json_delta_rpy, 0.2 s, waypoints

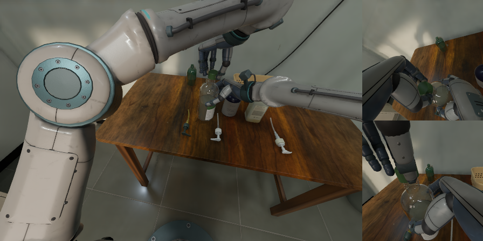R 563 -71 167, 3 77 -64, 100 -4 1, 64, tips 16 8 123, 20 88 123, 4 85 123, -13 82 120, -28 83 106. L 562 -71 268, 0 1 -100, -82 -57 0, 26, tips 15 -23 122, 21 -63 123, 4 -64 123, -13 -57 120, -27 -58 108. Camera 130 5 493, 68 5 -73, 7 -100 0

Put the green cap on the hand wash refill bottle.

{"right": {"position": {"x": -0.3, "y": -0.1, "z": 1.0}, "grip": 0.54, "thumb": {"thumb_x": 3.2, "thumb_y": 46.8, "thumb_z": -17.0}, "index": {"index_x": 0.4, "index_y": -23.8, "index_z": 0.0}, "middle": {"middle_x": 0.5, "middle_y": -15.9, "middle_z": -2.4}, "ring": {"ring_x": 1.0, "ring_y": -6.1, "ring_z": -0.7}, "little": {"little_x": 0.0, "little_y": 0.0, "little_z": 0.2}}, "left": {"position": {"x": -0.6, "y": 1.1, "z": -0.4}, "rotation": {"roll": -0.1, "pitch": 0.4, "yaw": -0.4}, "grip": 0.12, "thumb": {"thumb_x": 1.0, "thumb_y": -12.9, "thumb_z": -3.0}, "index": {"index_x": -0.1, "index_y": 6.0, "index_z": -1.0}, "middle": {"middle_x": 0.1, "middle_y": 5.1, "middle_z": -2.1}, "little": {"little_x": -0.1, "little_y": 0.1, "little_z": 0.0}}}
